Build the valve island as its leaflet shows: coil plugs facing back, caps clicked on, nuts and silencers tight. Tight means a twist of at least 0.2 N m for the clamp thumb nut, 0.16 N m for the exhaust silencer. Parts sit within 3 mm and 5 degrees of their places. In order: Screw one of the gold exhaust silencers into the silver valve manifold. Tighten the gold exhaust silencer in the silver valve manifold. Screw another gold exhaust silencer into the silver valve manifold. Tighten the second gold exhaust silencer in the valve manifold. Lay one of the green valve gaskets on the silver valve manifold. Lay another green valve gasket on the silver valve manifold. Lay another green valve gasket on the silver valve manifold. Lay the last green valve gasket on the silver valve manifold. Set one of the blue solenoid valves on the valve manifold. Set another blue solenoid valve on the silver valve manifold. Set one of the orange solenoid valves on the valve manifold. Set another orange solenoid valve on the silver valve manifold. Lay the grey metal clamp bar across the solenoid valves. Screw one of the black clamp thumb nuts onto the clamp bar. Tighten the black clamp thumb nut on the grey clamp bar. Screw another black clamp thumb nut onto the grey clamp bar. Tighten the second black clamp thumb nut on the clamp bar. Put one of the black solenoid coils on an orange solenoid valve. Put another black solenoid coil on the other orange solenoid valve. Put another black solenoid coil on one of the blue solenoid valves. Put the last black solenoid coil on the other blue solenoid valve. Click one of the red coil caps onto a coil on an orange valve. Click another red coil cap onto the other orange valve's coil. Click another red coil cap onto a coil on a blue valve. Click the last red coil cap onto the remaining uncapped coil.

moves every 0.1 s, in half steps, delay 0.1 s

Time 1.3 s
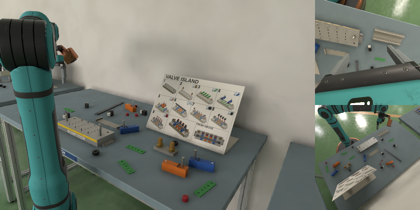C518 R376561515499600500401499517110

R655534431500488498500
R655534431
R655534429
R651532430
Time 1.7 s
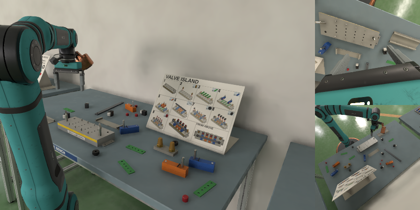C518 R400567504499600500401499510110

R647530431
R642530436500502498460
R637530438501506496460
R635530437501508496460
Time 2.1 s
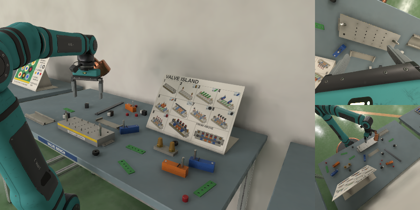C518 R423572493498600500401498511098

R634530437499508496460
R635528439498508498469
R635528439498508498500
R635528439498508498500
